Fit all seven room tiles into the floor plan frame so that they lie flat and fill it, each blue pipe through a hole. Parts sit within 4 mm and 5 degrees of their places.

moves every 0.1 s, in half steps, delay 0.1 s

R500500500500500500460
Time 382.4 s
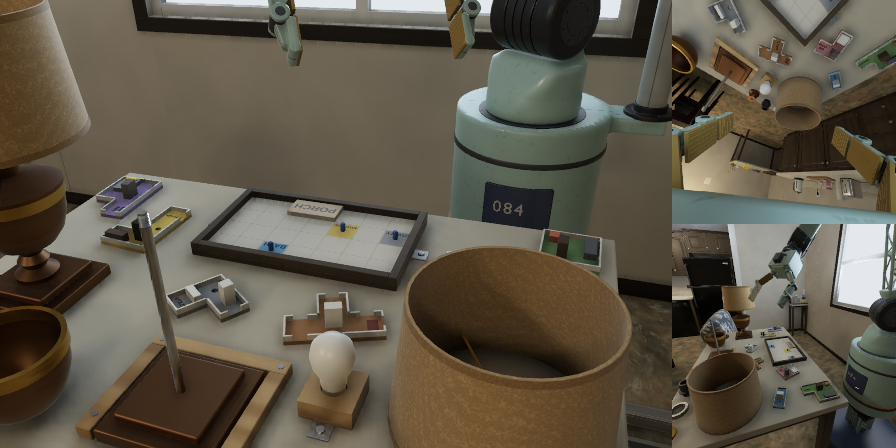C529 R513540410512573433597505523176e571393513

R502502501502498501460
R504506500504496500460
R515516501512486502500
R527532505522472505460
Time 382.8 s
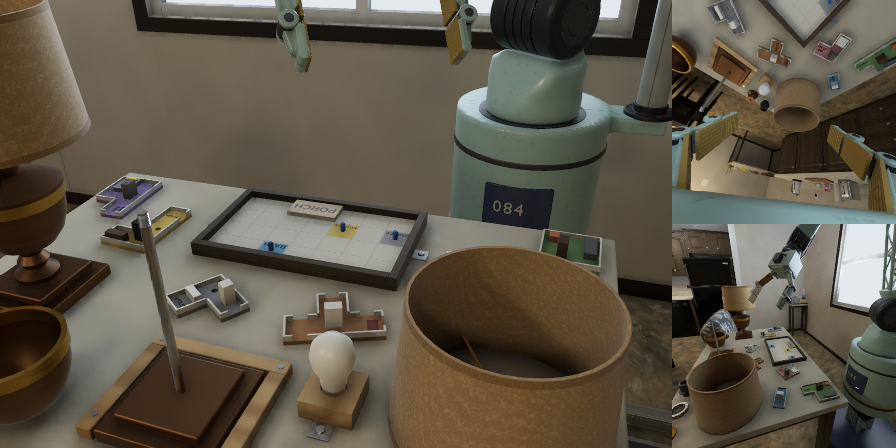C529 R514541410513575435597505525157e571393512

R541550509531460510460
R549564511537450516460
R553570511540448519460
R549568511538450523460
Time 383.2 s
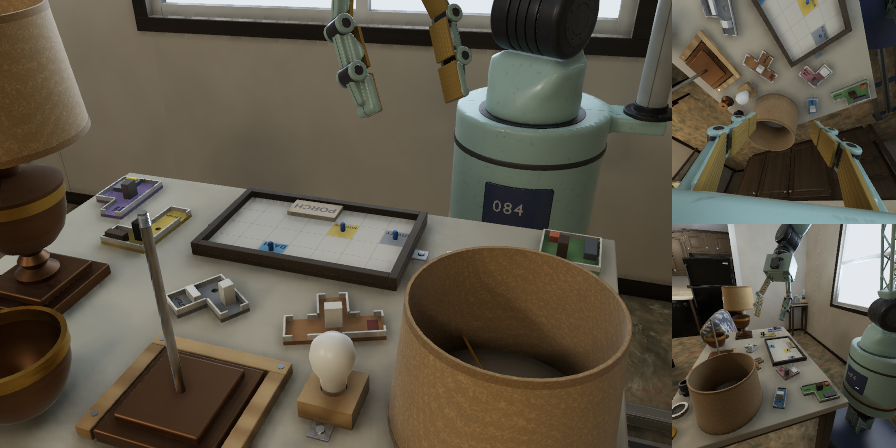C529 R523552412522588459584505554099e567394506

R546564512534452525460
R543564510529452527460
R542564511526456528467
R541564509521458528500
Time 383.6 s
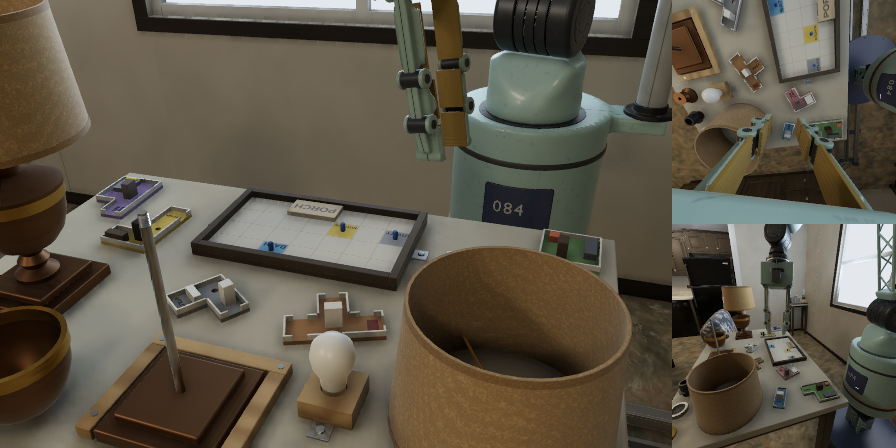C529 R532566414513598487559503580041e567397494

R540562510519458528500
R538562510516460529500
R536560509514462528500
R533556507511464526500
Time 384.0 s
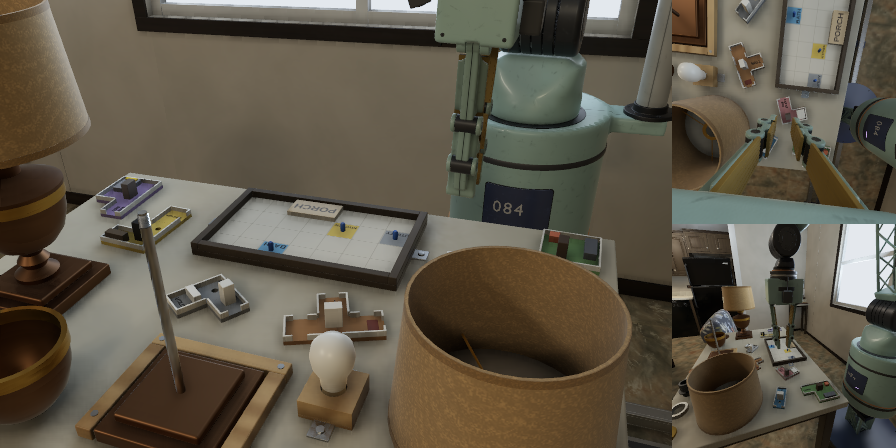C529 R541580417491600502530501595030e573400478

R528550506507468524500
R526544507505472521500
R525542505503474520500
R519540503502478517500
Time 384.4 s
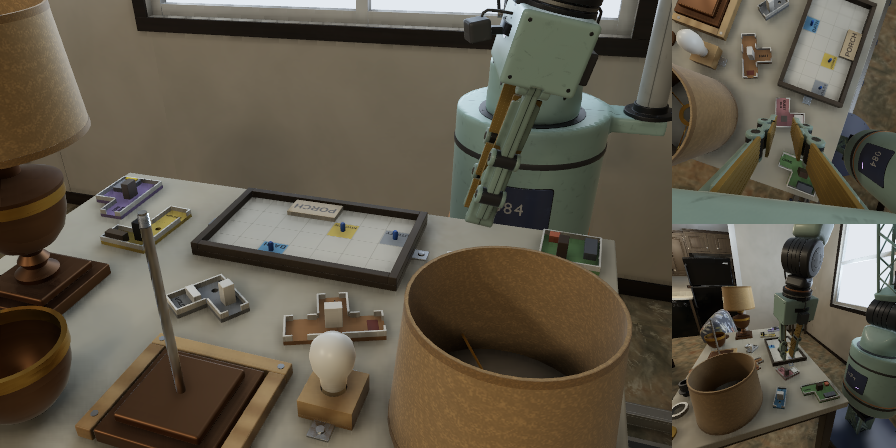C529 R546589418476597503511500599030e578402470

R511536501501486510500
R499530502500494504500
R495526502
R496518503
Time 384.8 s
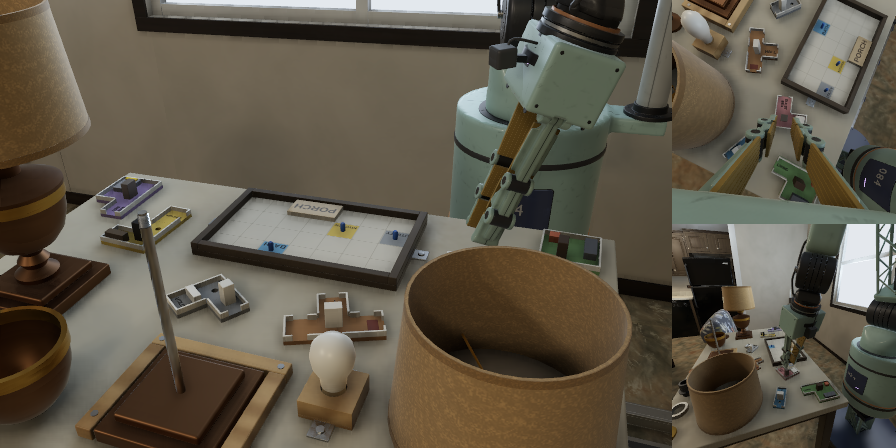C529 R548597418468595501502500600030e581406460

hold
hold
hold
hold
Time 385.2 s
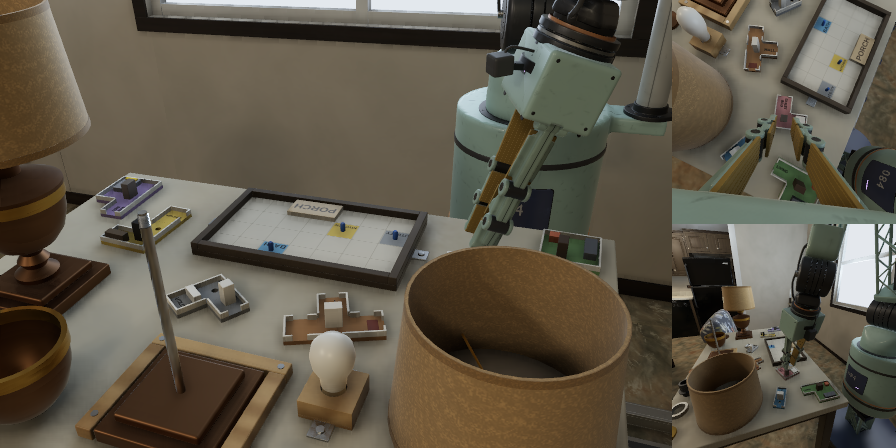C529 R547598418469595501502500600030e581407458

R493514501
R488528500500498500500
R485540499
R488538500
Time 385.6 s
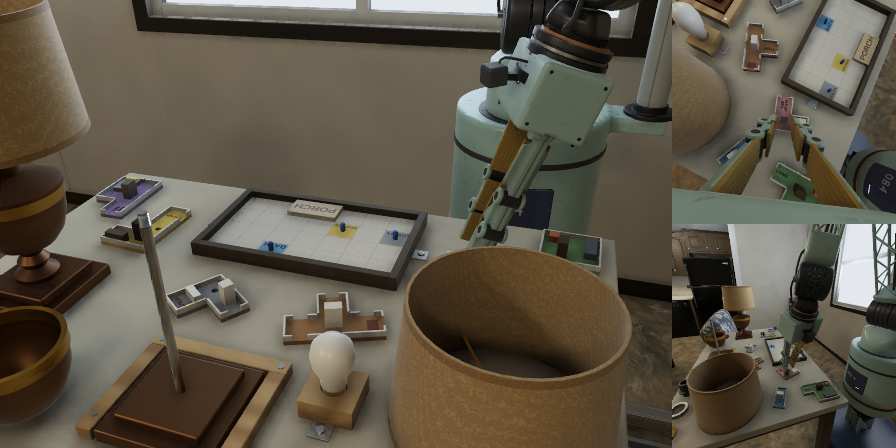C529 R546602418469595501501500600030e579409455

R491532500
R493522501500500500470
R496510500
hold
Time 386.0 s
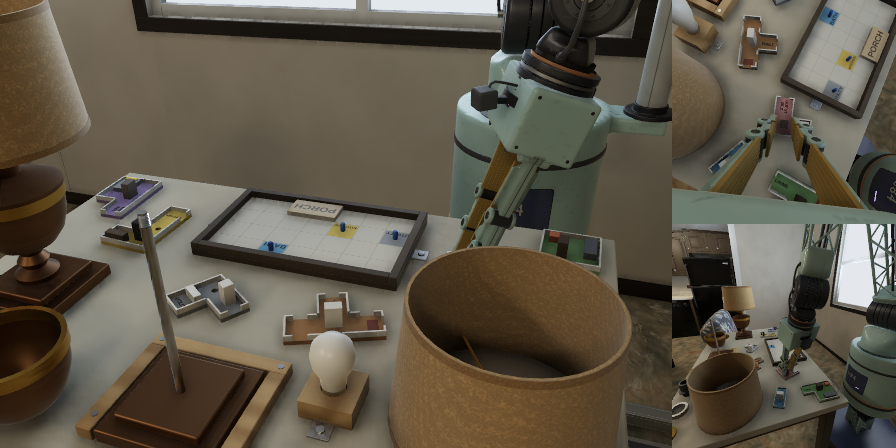C529 R544608418469595501501500600026e576413447

hold
hold
hold
R500498500
R500490500
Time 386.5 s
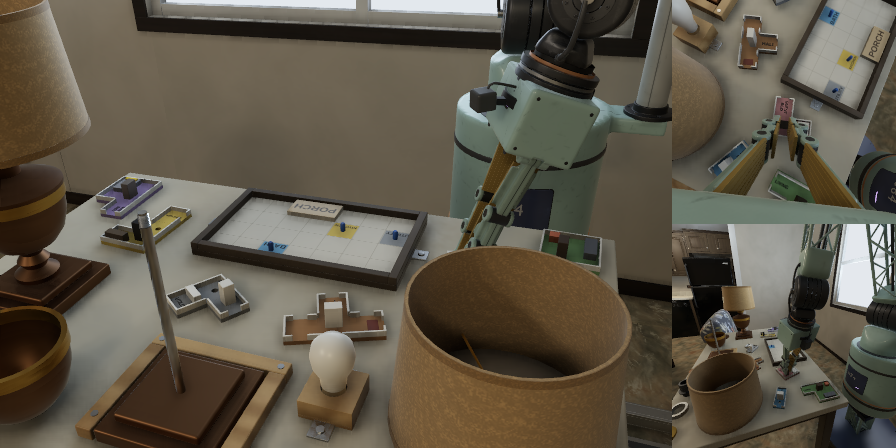C529 R544608418469595501501500600015e576413447

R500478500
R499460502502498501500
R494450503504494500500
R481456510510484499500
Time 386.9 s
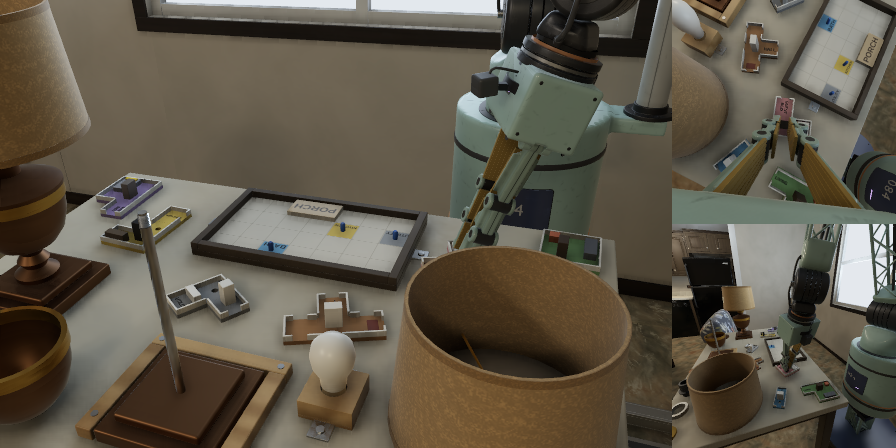C529 R544602418469595501500499600015e577410452

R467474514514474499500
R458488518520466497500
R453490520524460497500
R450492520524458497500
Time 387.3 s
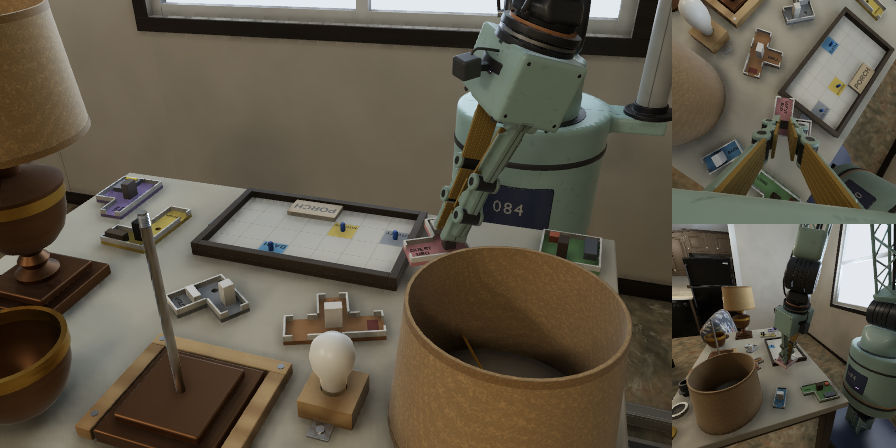C529 R535597422471595506476487596015e572407460

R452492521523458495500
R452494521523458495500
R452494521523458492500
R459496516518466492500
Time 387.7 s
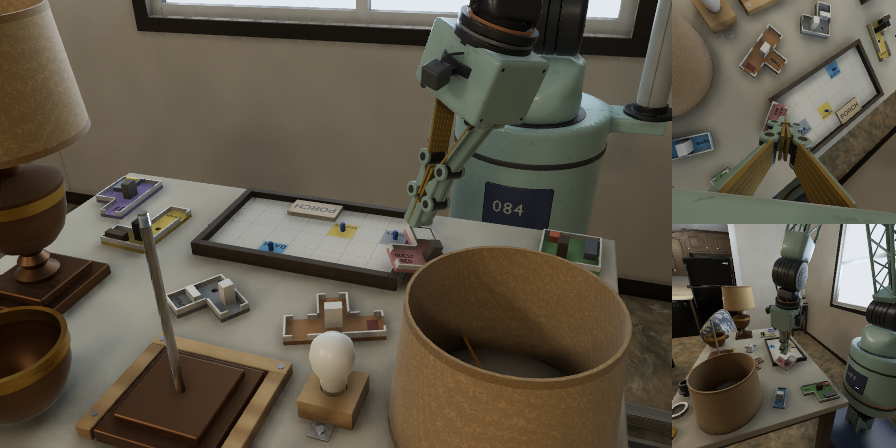C529 R526596426473595512451475583000e567407461

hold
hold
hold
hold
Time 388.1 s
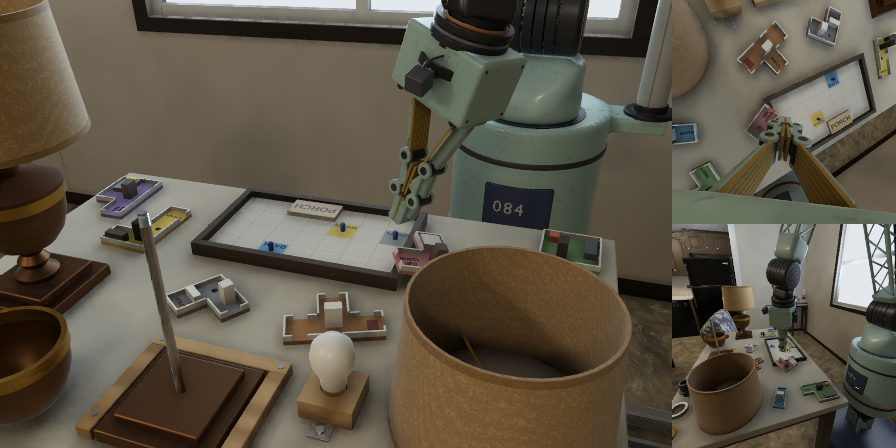C529 R522595428475596515441473576000e564408462

R504498497498504499530
R512492495497512496500
R526484489496528495500
R542480482491544495500
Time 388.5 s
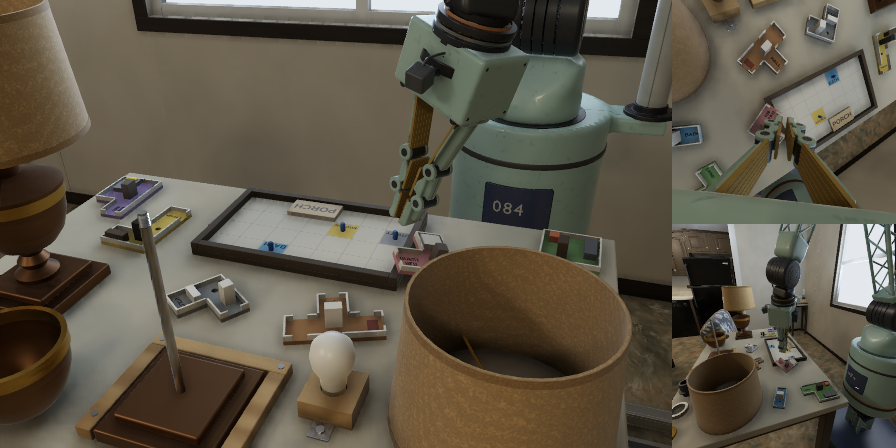C529 R524594427477596515445474580015e564407462

R553484479488554493500
R553492479486556492500
R541506484489544494500
R525518491494528494500
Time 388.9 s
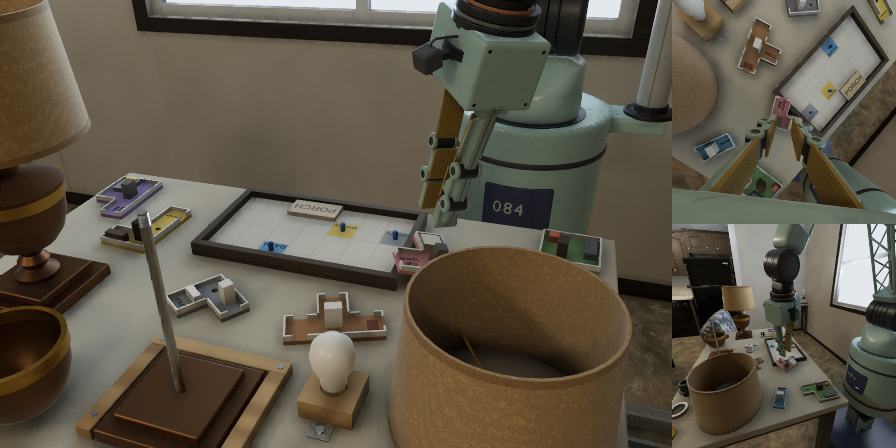C529 R534591423485598514478483596030e568406465

R510524499
R501524503497504496500
hold
hold
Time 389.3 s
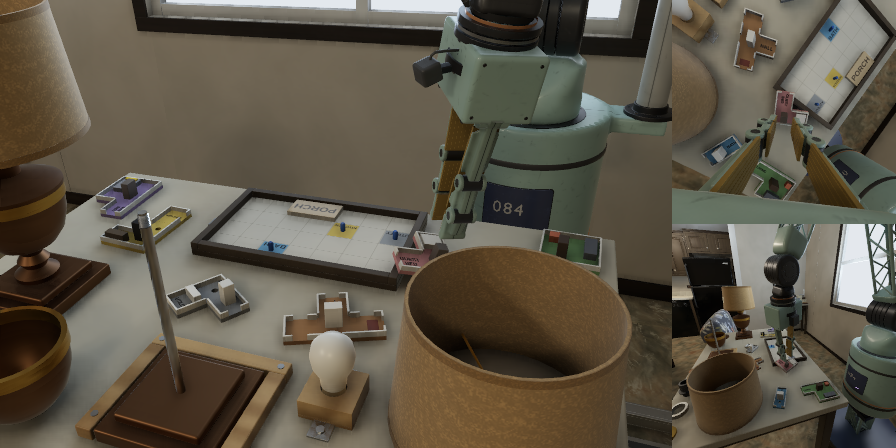C529 R536596423488598514486485598030e566407461

R500500500
hold
hold
hold
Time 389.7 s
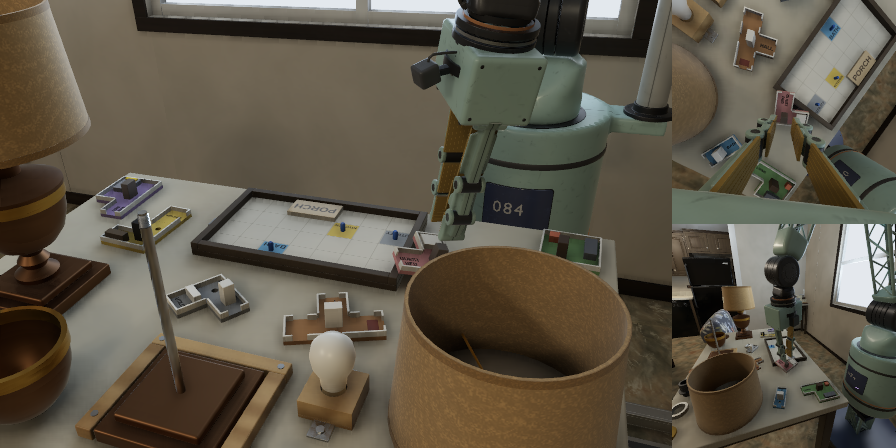C529 R536596423488598513486485598030e566408461

R499514502
R498528504502500501500
R495540504
R496540507
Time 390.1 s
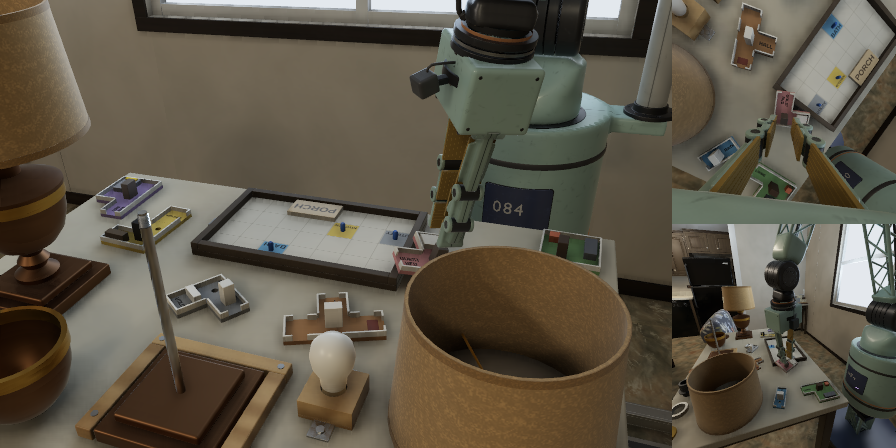C529 R536601423488598514486484598030e564410456

R496534507
R498524504
hold
hold
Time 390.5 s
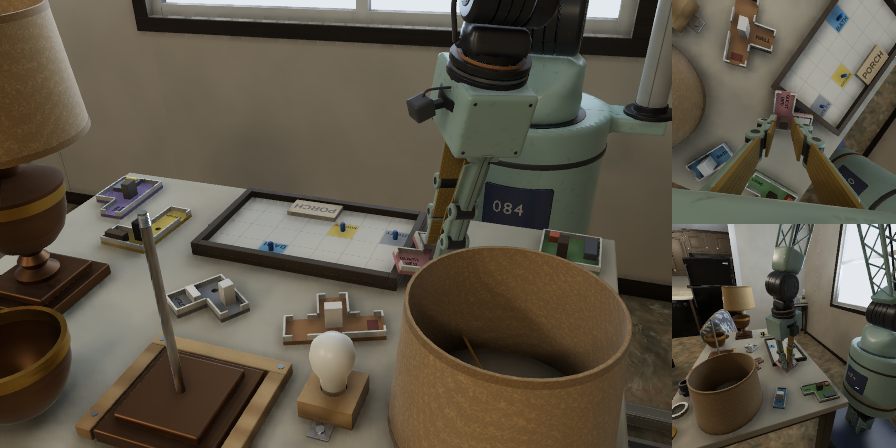C529 R535606424488598514486484598030e562413452

R500500500
R500500500499500502470
hold
hold
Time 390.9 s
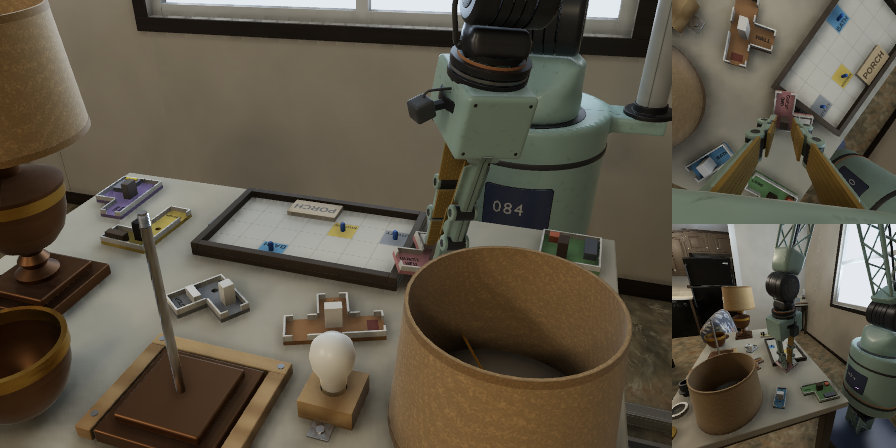C529 R535606424487598514486484598030e562413452

hold
hold
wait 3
R500490500
R500476500
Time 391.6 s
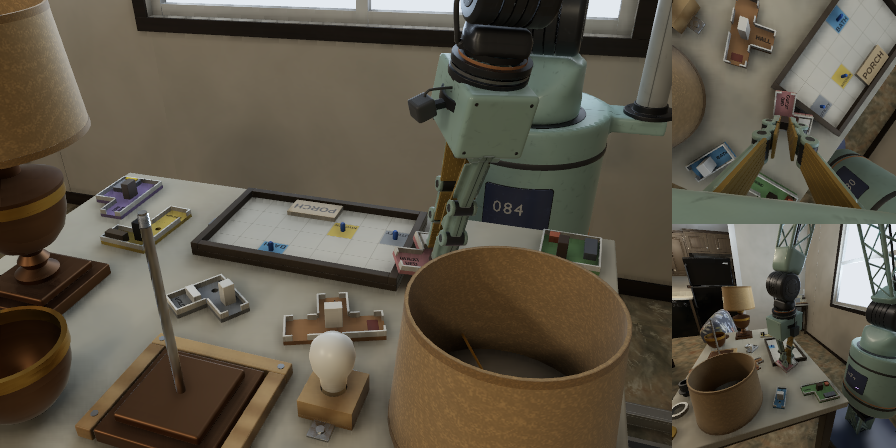C529 R535606424487598514486485598015e562413452

R496456503501496498500
R488448505499490497500
R471456511500474496500
R456474517500456496500
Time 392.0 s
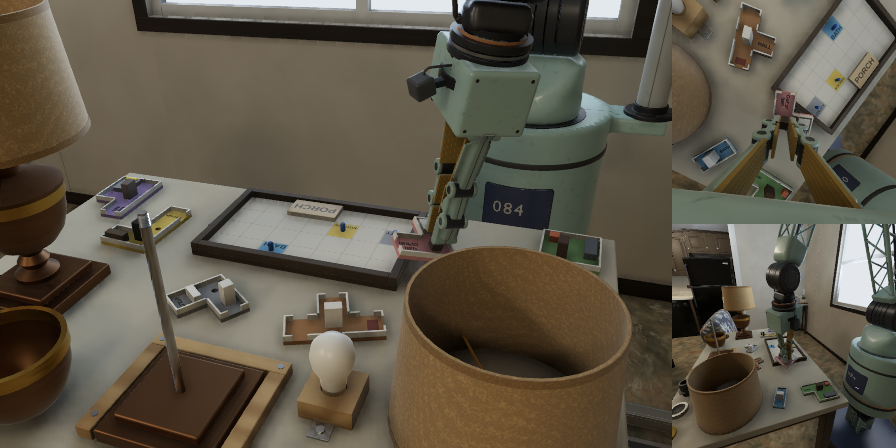C529 R534598424488598513482485597015e564408460

R446488520500446496500
R444490524500444496500
R441492525500444496500
R444494524502444496500
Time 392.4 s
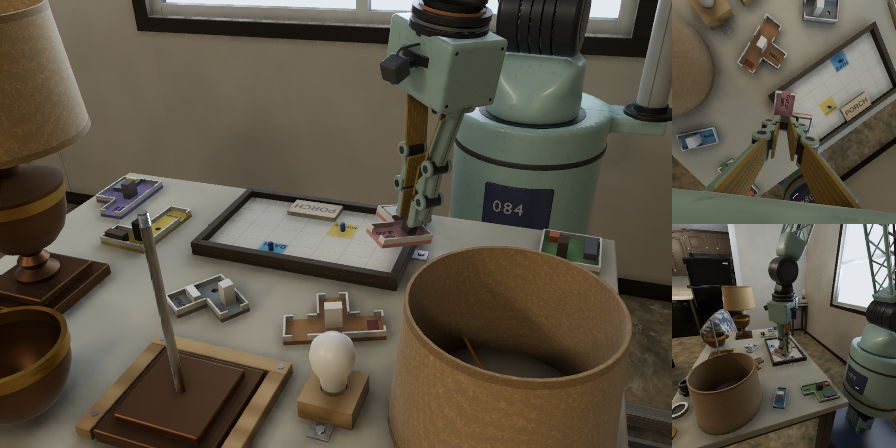C529 R524595428489599508449488585015e559406469

R445494522504444497500
R446494523504444497500
R446494523504446497500
R444496524504444497500
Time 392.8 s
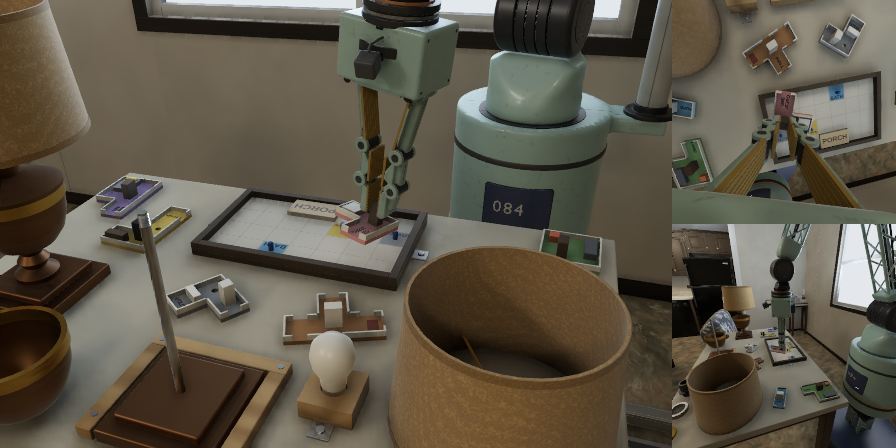C529 R512593433491599505419490558015e553405474

R441496525506440497500
R438498525508438498500
R435498526508436498500
R432500529507432499500
